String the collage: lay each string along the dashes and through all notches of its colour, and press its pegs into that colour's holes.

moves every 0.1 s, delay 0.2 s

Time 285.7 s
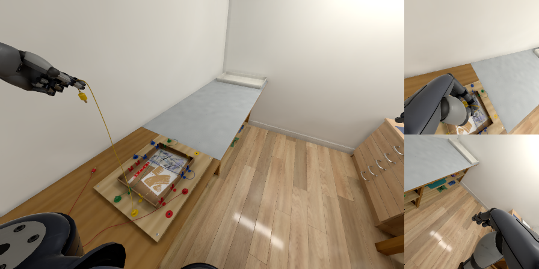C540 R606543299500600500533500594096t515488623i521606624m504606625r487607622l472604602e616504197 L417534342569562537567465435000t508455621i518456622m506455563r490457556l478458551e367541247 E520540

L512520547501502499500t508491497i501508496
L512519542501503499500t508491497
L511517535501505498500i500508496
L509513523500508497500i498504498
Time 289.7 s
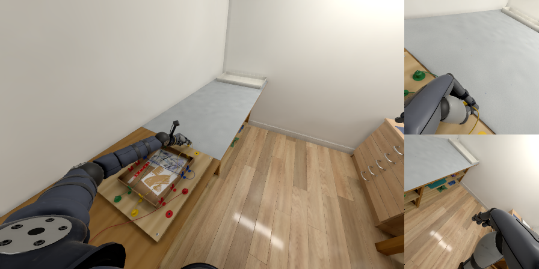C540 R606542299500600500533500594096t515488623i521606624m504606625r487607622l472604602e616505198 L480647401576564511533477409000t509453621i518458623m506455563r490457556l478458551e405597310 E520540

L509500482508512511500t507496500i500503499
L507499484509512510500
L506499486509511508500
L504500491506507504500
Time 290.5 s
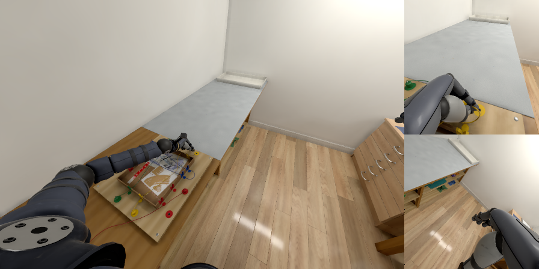C540 R606543299500600500533500594096t515488623i521606624m504606625r487607622l472604602e616504197 L485648389562578506509500400000t508453622i518457623m506455563r490457556l478458551e400596306 E520540

hold
hold
hold
hold
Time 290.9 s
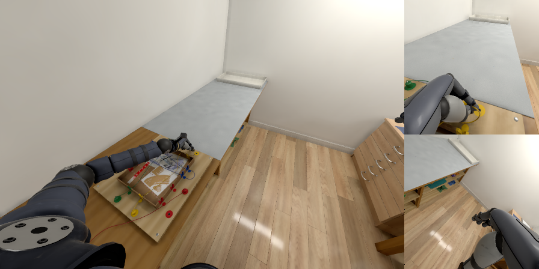C540 R606543299500600500533500594096t515488623i521606624m504606625r487607622l472604602e616505197 L485648389562578506509500400000t508453622i518457623m506455563r490457556l478458551e400596306 E520540

L501500500500500501500
L503501499
L507503498
L510505497
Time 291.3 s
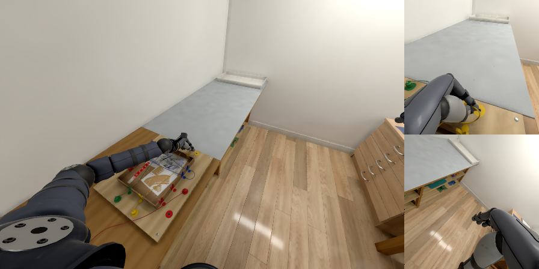C540 R606543299500600500533500594096t515488623i521606624m504606625r487607622l472604602e616505197 L485648389561579506510500400000t508453622i518457623m506455563r490457556l478458551e400596306 E520540

L511506497
L511505497
L511504497
L510502497
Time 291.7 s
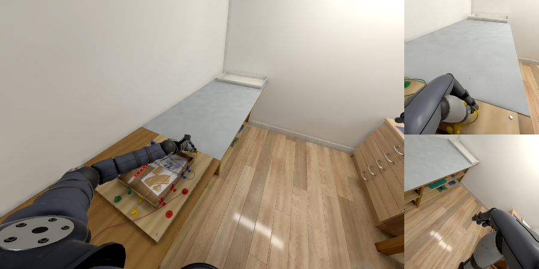C540 R606543299500600500533500594096t515488623i521606624m504606625r487607622l472604602e616504197 L489650388561579506509500400000t508453622i518457623m506455563r490457556l478458551e402599307 E520540

L508501497
hold
hold
hold
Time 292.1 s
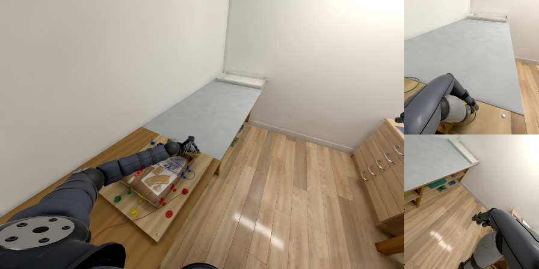C540 R606543299500600500533500594096t515488623i521606624m504606625r487607622l472604602e616504197 L493651387561579506509500400000t508453622i518457623m506455563r490457556l478458551e405601307 E520540

hold
Lm500500501r500500501
Lt507503501i499495501m500501503r500501502l501501502
Lt507514502i497481504m500501506r500502506l501501503
Lt507521502i497476503m500502508r500503506l500502505
Lt508521502i497473502m500501508r500501507
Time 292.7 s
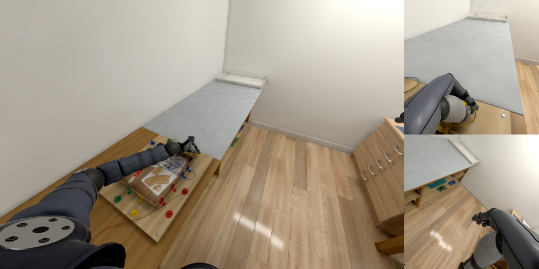C540 R606543299500600500533500594096t515488623i521606624m504606625r487607622l472604602e616504197 L493651387561579506509500400000t508453622i518457623m506455564r490458557l478458551e405601307 E520540

Lt505513501i499483499
Li500494499r500500502l500500502
Lr500500501
L501499500r500500501l501500502
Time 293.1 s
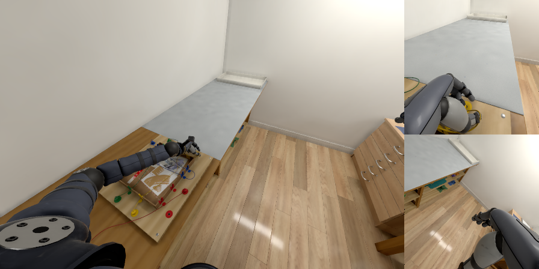C540 R606543299500600500533500594096t515488623i521606624m504606625r487607622l472604602e616504197 L493651387561579506509500400015t515474624i515432625m506457573r490460565l478460556e405601307 E520540

L501495499
L501490498t499499500
L501486497l500500501
L502484496e495492503
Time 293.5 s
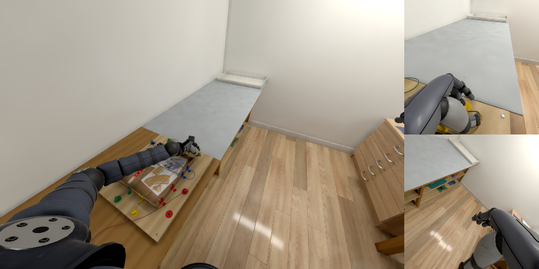C540 R606543299500600500533500594096t515488623i521606624m504606625r487607622l472604602e616504197 L493650386561579506509500400016t516475624i516431625m506457574r490460566l479460558e405601307 E520540

L503483495
L502484496
L501488498
L501492499
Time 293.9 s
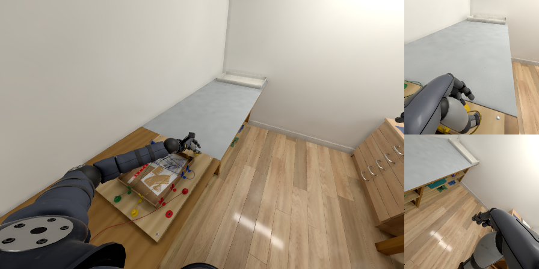C540 R606542299500600500533500594096t515488623i521606624m504606625r487607622l472604602e616504197 L494643385561579506510500400015t515474624i516431625m506457574r490460566l478460559e403598308 E520540

L501496499
hold
hold
hold
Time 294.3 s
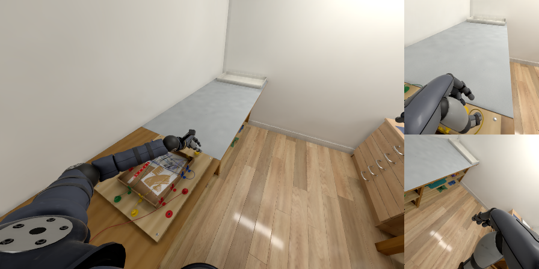C540 R606542299500600500533500594096t515488623i521606624m504606625r487607622l472604602e616504197 L494639384561579506510500400015t515474624i516431625m506457574r490460566l478460559e403597308 E520540

hold
hold
hold
hold
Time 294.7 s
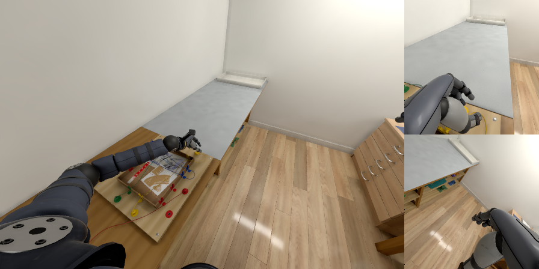C540 R606542299500600500533500594096t515488623i521606624m504606625r487607622l472604602e616504197 L494639384561579506509500400015t515474624i516431625m506457574r490460566l478460559e403597308 E520540

hold
hold
hold
hold
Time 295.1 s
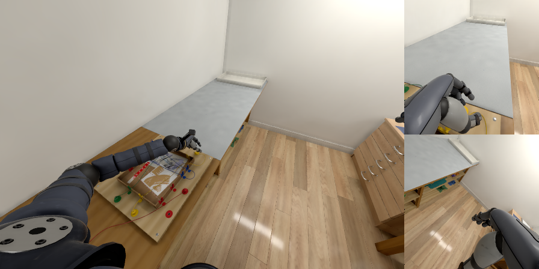C540 R606542299500600500533500594096t515488623i521606624m504606625r487607622l472604602e615504197 L494639384561579506509500400015t515474624i516431625m506457574r490460566l478460559e403597308 E520540

L501498500500503507500
L503496500500505514500t500501500i499499500
L505496500500506516500t501496499i500503499r500500499
L505497500500507517500t500500501i499501500r499500500
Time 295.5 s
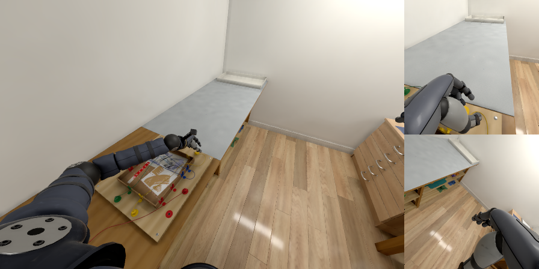C540 R606542299500600500533500594096t515488623i521606624m504606625r487607622l472604602e616504198 L495639384556583504507501400015t515474624i516431625m506457574r490460566l478460559e403596309 E520540

L504496500501507517500t501495499i501504499r500500499
L505496500502506516500t500501501i500500501r500500501
L504497500502506516500t500497499i500502500r501500500
L505497500502507517500t500503501i499499501
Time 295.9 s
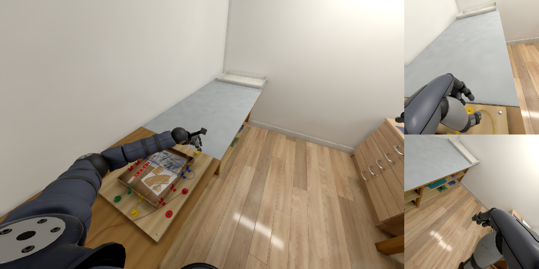C540 R606542299500600500533500594096t515488623i521606624m504606625r487607622l472604602e615504197 L496638384533594501496502400011t515472624i516434624m506457574r490460566l478460559e409593315 E520540

L505497500503507517500t500502500
L505497499504507516500e516491511
L505497499504507516500
L504497499504506516500
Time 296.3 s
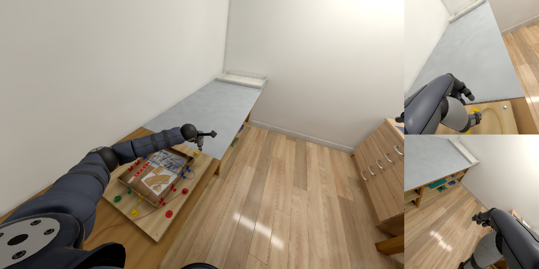C540 R606542299500600500533500594096t515488623i521606624m504606625r487607622l472604602e615504197 L497637384509600502485504401014t515474624i515432626m506457574r491460566l479460559e416590320 E520540

L505498498504506516500
L505498498505507515500
L505498498506507515500
L505498498506507515500
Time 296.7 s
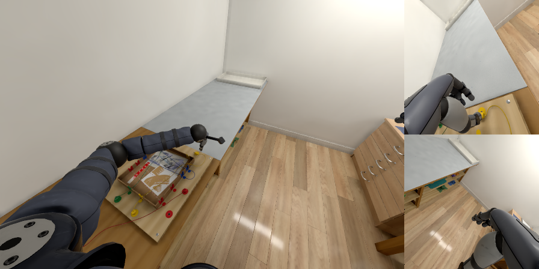C540 R606543299500600500533500594096t515488623i521606624m504606625r487607622l472604602e616505197 L498636384485598509475505403014t515474624i515432626m506457574r491460566l479460559e423587324 E520540

L504499499506507515500
L504499498506507515500i500502500
L503500498507508515500t500499500i500501500
L502502498507508515500e509495504
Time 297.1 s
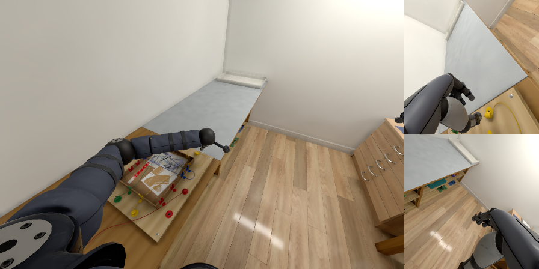C540 R606543299500600500533500594096t515488623i521606624m504606625r487607622l472604602e616505197 L499635384464591520463506407014t515474624i515432626m506457574r491460566l479460559e429586327 E520540

L499505498506508514500
L496508499506509514500
L492513499505510513500
L490517499505511513500
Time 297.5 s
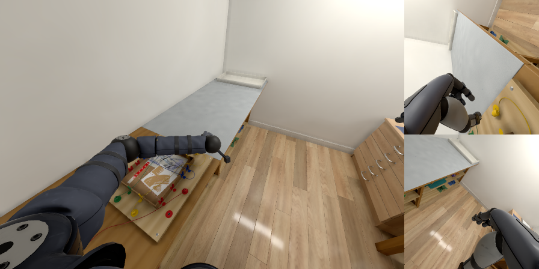C540 R606542299500600500533500594096t515488623i521606624m504606625r487607622l472604602e615504197 L499636383449579534450505413013t515473624i515433626m506457574r491460566l479460559e433584328 E520540

L488519500505511512500
L488518500505510510500
L492511500503506506500
hold
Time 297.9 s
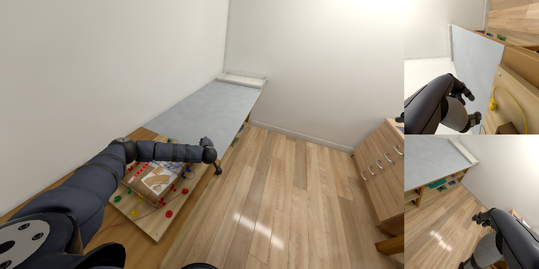C540 R606542299500600500533500594096t515488623i521606624m504606625r487607622l472604602e615504197 L494642384442565549436501423013t515473624i515433626m506457574r491460566l479460559e431586327 E520540

hold
hold
L498510502500499500500
L496521504
L495524504500499500500e505508498
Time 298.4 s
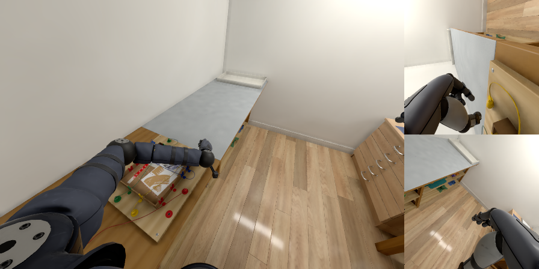C540 R606542299500600500533500594096t515488623i521606624m504606625r487607622l472604602e615504197 L493644384441562552434500425013t515473624i515433626m506457574r491460566l479460559e430587327 E520540

L496521505t500497500i500505500e505506498
L498513503t500496500i500506500
L499505500t500496500i501506500
Lt500496500i501507500
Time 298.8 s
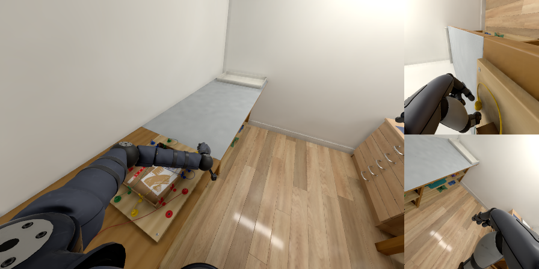C540 R606542299500600500533500594096t515488623i521606624m504606625r487607622l472604602e616504197 L491653386440562551435500424012t515472624i515434626m506457574r491460566l479460559e432590325 E520540

Li501507499
Lt500499500i501506499
Lt500495499i501507498
L500498500t501490497i502510496m500500497r499500497l500500497
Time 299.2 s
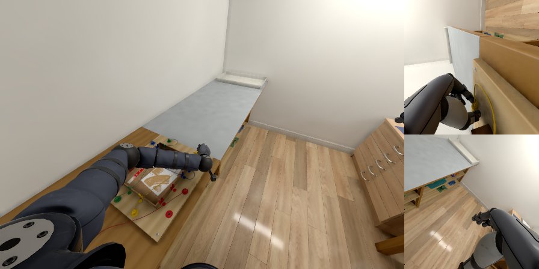C540 R606543299500600500533500594096t515488623i521606624m504606625r487607622l472604602e616505198 L491655386440562551435500424005t515469624i516440626m506457574r491460566l479460559e432591325 E520540

L500487500t501491497i501509497l501500497
L500473501m500500497r500500497
L502460503499500499500m500500497r500500497l501499498
L503452506498500497500m500500497l500500498e490475507
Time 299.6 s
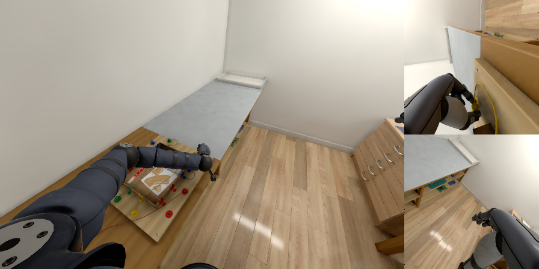C540 R606543299500600500533500594096t515488623i521606624m504606625r487607622l472604602e616505197 L491653386440562551435500424004t515468624i516442626m506457571r490460563l479460557e431590325 E520540

L505447509497500496500m500500497r500500497l500500498e492472508
L506447511496500495500m500500497r500499497l500500498e495473507
L507447511495501495500
L507448512495501495500m500500497r500499498l500499498
